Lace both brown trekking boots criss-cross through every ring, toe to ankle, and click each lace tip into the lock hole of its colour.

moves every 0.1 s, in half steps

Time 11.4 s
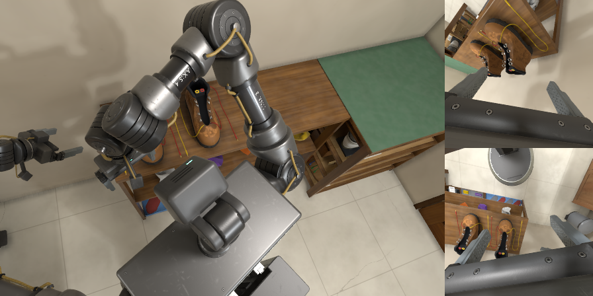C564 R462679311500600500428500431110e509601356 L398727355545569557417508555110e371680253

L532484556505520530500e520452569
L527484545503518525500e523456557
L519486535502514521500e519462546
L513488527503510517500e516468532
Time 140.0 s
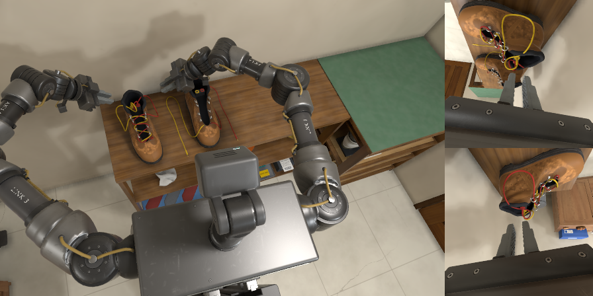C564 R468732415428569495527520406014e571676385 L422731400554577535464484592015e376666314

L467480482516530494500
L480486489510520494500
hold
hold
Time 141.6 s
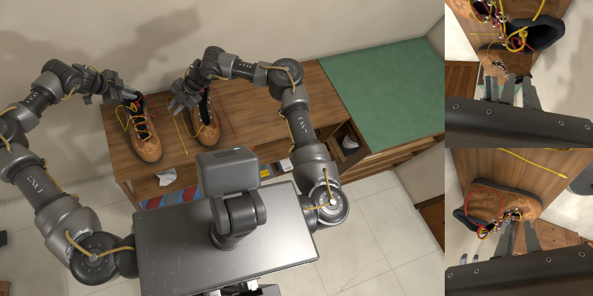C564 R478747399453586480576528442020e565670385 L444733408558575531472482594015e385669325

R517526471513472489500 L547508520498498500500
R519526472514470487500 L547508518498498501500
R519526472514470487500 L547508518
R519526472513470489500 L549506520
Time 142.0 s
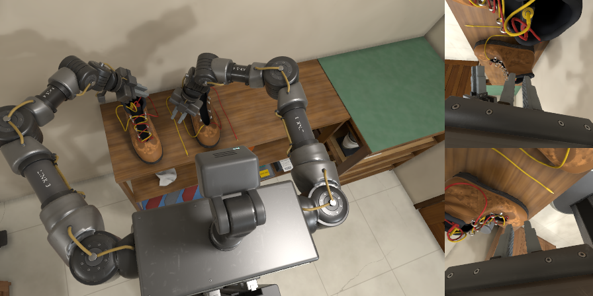C564 R482752393465592480589526463020e562668384 L454735413557576531472484594015e392670332

R519528472513470489500 L549506518498498500500
R523534475515470487500 L545506517
R524538479515470487500 L541508516498498501500
R523542481515468487500e467492490 L541506516
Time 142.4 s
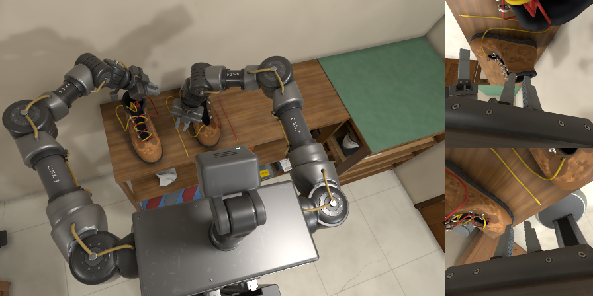C564 R486760388477596484597521486020e558666383 L464737416557577530470485594015e399672337

R523542481514466487500e467496490 L541506516e534494523
R523540481514466485500e467500490 L541506516e534494523
R523540481515468487500e467502490 L541504516498498501500e538502522
R523540483515470487500 L539506516e536508523
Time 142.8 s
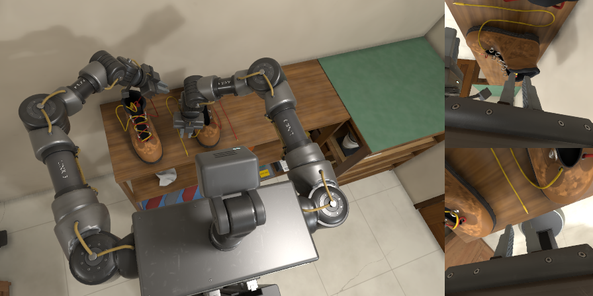C564 R491769384490599491599511512020e551666381 L473738420556577529470486594015e407671342

R520544484515468487500 L539506516e534506521
R508558492511474490500 L524504510
R494572501508482494500e464558489
R486580505508486494500e466580486
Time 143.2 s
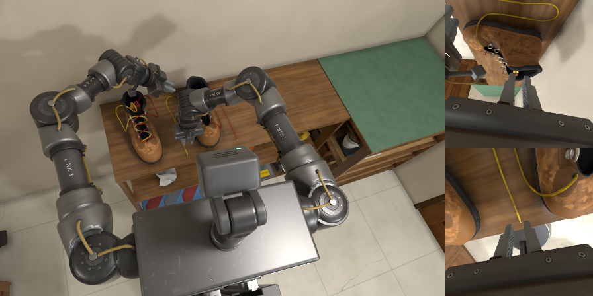C564 R492782383498600497595503530020e543672378 L477739422556577529470486594015e411672345

R486576505508488494500e471582483
R493548502e488552489
R498516500
hold
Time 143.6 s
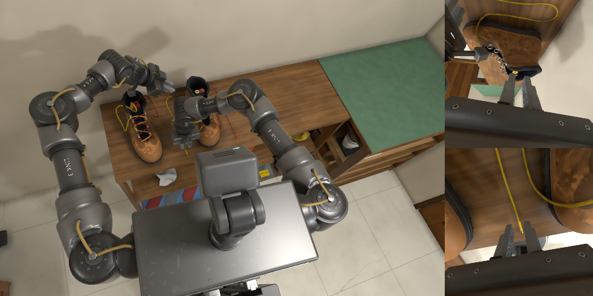C564 R491791384500600500594500534020e540684376 L477739422556577529470486594015e411672345

hold
R500526498500494500497
R500550498500490500500e498550491
R500544498500492500500e500548492
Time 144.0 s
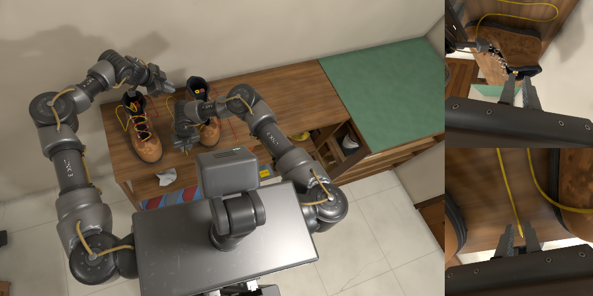C564 R491797383500600500593500538017e539689375 L477739422556577530470486594015e411672345

R500522500
R500510500
R500506498
hold
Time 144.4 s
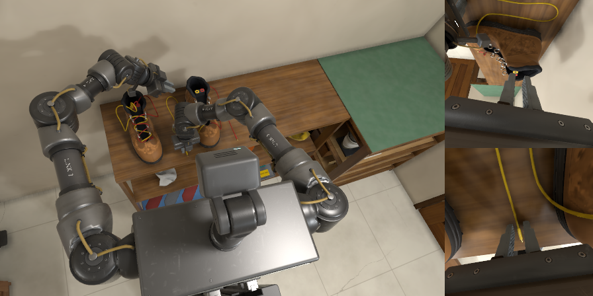C564 R491799383500600500592500538017e539692374 L477739422556577530470486594015e411672345

R500500500500500500483
hold
hold
hold
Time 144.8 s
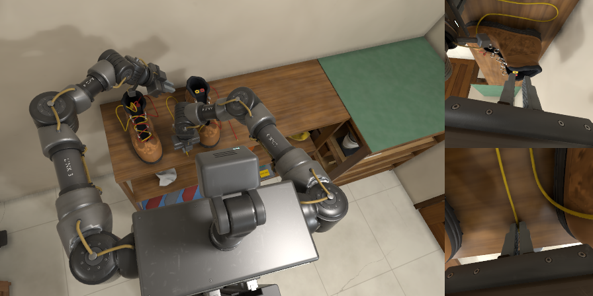C564 R491799383500600500592500539004e539692374 L477739422556577529470486594015e411672345

R500500500
hold
hold
hold
R500478500
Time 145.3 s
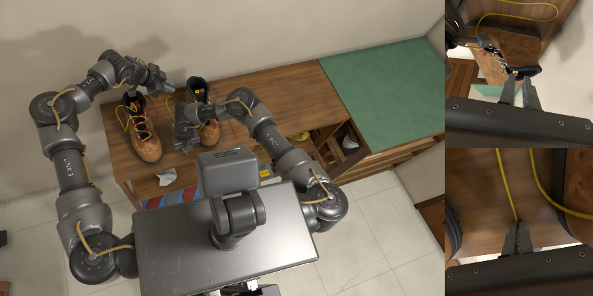C564 R491799383500600500592500538004e539692374 L477739422556577529470486594015e411672345

R502456500500502500500
R512442503500516500500
R524438504500530500500
R529436507498536500500
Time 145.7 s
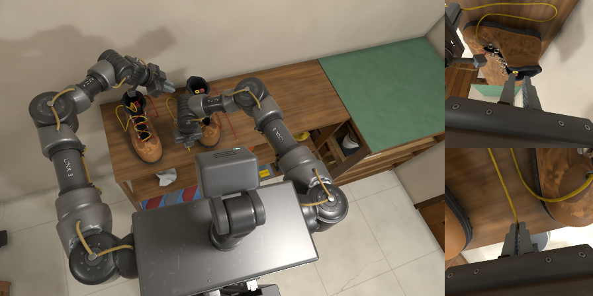C564 R494786384500600500597500525004e544685378 L477739422556577530470486594015e411672345

R529438507498536500500
R532454512500536500500
R535472515500538500500
R539482518498538500500
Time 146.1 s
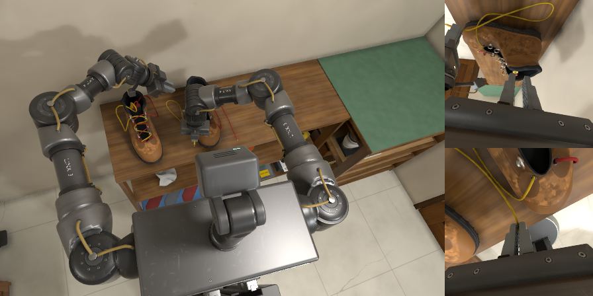C564 R501778386500600500600500497004e554679382 L477739422556577530470486594015e411672345

R539482518498538500500
R539480518500540500500
R539482518500540500500
R539482518500538500500e537486509
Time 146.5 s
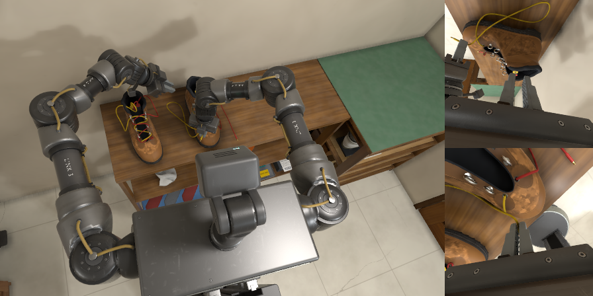C564 R510774390499600499595500468004e563678384 L477739422556577529470486594015e411672345

R539482518500536500500 L502500499
R540486520502538500500 L509506496502500499500
R540490522503538503500 L518512494505500497500
R539492524505538505500 L520514493505500497500
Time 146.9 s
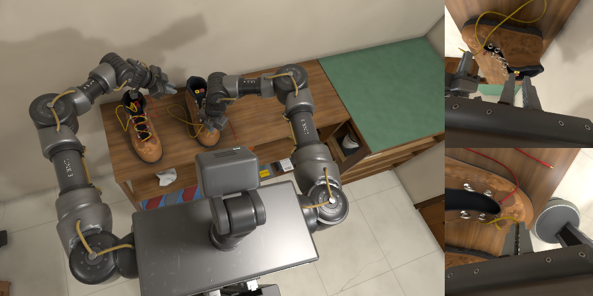C564 R518771395498600501582503444004e572676385 L479740421557576531469484594015e411674344

R539492524505538505500 L522514493505500497500
R539494524505536505500 L522512493505500497500
R537492524505536505500 L520514493505500497500
R537492526505538505500 L521514491505500495500
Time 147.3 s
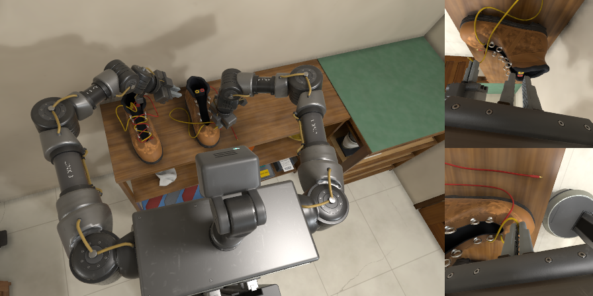C564 R525770400495600506566507425004e583677386 L483743420558574533469482593015e410677344

R537492526505536505500 L523514491507502496500
R530490530507534504500 L530520489509502496500
R522488534507530504500 L536526486510500494500
R518488535507528504500 L541528485510500494500
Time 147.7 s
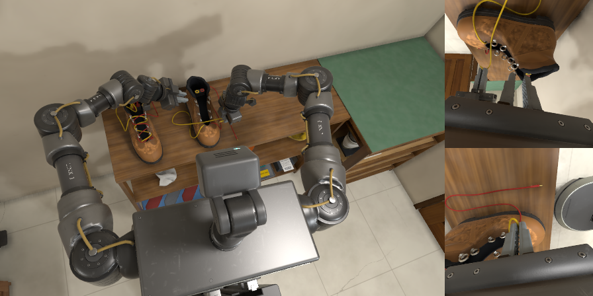C564 R532767407494599512543514411004e591677385 L490748417561569538469477592015e410683343

R514492534509526504500 L543530484512500493500
R504506534511516505500 L561540478517502490500
R493524529513504505500 L575550473519502488500e518570494
R485546519510494511500e509532496 L583556471522502487500e525576492
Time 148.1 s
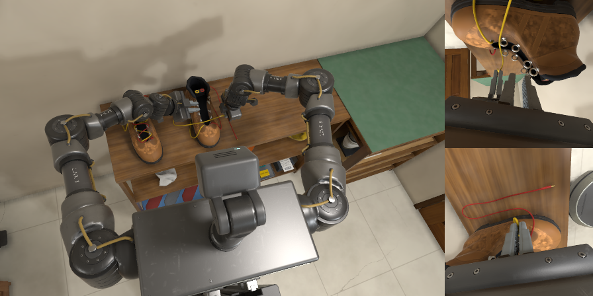C564 R532770414491597521534522409004e593679385 L504757412567560545468468589015e412695342

R481560510504490517500e518540494 L579554472519502488500
R483544510500492516500e518532494 L554548482512500493500
R482520514499494512500 L526540496
R480506516498496510500 L508536502
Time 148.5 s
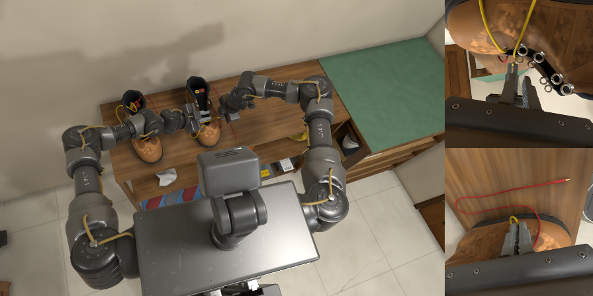C564 R529778416480596520536526410004e595685384 L514767410569553549467463587015e417707341

R480504516498498508500 L506532501
R489502510499498506500 L504520501
R497500503
hold
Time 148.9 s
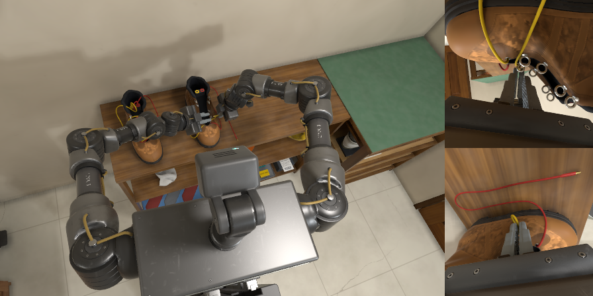C564 R526778418477595518536526411004e594686384 L515770410569553549467463587015e420710340

hold
hold
hold
R498500500 L498500500
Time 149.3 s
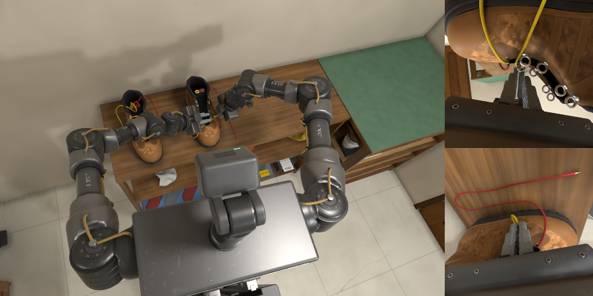C564 R526778418477595518536526411004e594686384 L515770410569553549467463587015e420710340

hold
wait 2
R497500497
R493500496
R491500496
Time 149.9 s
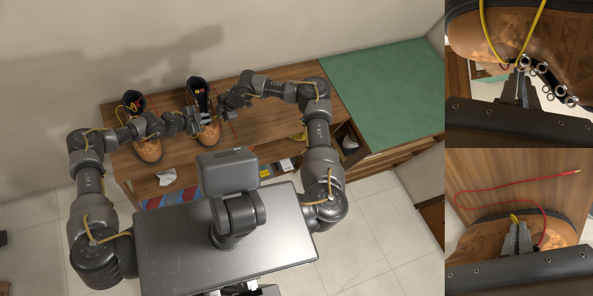C564 R525778418477595518537526411004e594686384 L514770410569553549467463587015e419710340

R491498496 L500502502
R489498495 L501508504
R485498494 L502514507
R485498494 L502514507502500500500
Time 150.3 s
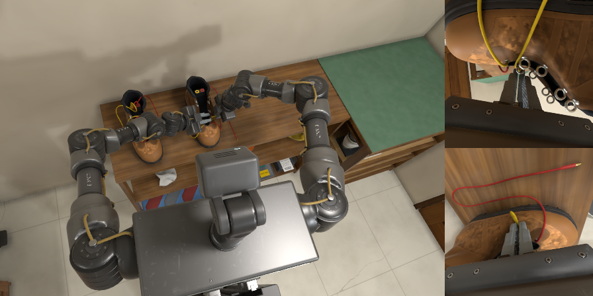C564 R523778417477595518536526411004e592686384 L515772411569553549467463587015e421711340

R487498495 L502510507
R487496493 L501508506
R489496493 L501508504
R493498496 L503510505
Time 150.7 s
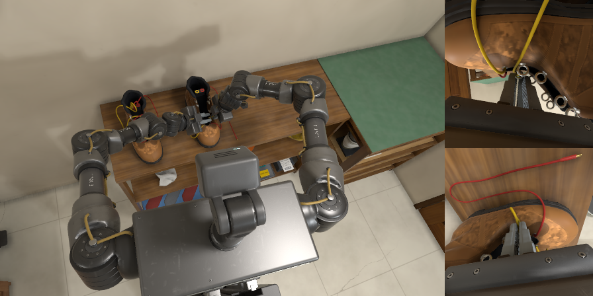C564 R520777415477595518536526411004e590686384 L515774412569553549467462587015e422713340

L504510507
L505506505
hold
L502502500
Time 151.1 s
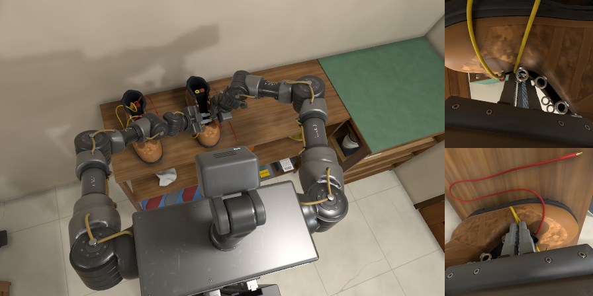C564 R520777415477595518536526411004e590686384 L515776413569553549467462587015e424713340

L504502501500500500486
hold
hold
hold
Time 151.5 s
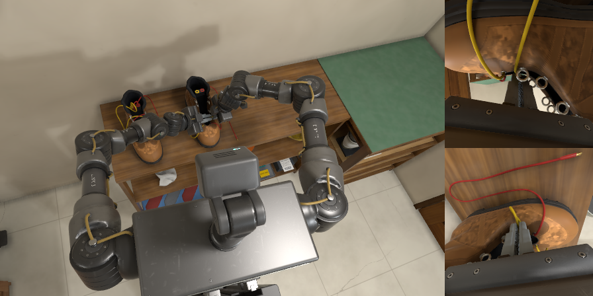C564 R520778415477596518536526411004e590687384 L516776413569553549467462587005e424714341

L500500500
hold
R500500500500500500510
R500500500500500500509
hold
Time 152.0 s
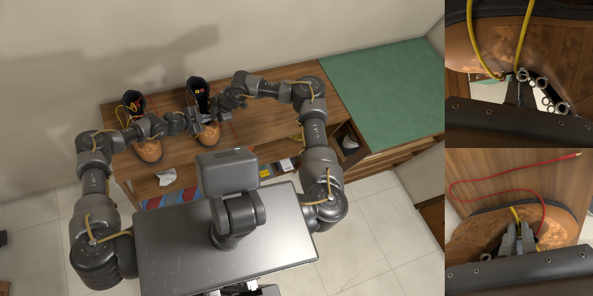C564 R520778415477596518536526411013e589686384 L516776413569553549467462587005e424714341

hold
L498500500499496504500
L495498497495492511500
R502500500 L489496495492488517500
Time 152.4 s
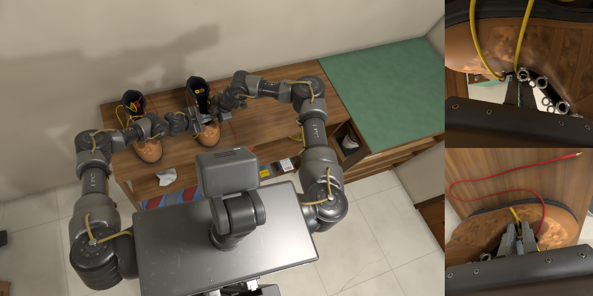C564 R520778415477596518536526411013e589686384 L515776413567555550466462586005e424713341

R506498501 L487494493490488522500
R508498502 L484492490493492521500
R508498502 L481488487494494515500
R506498501 L477488486496496509500e484472504
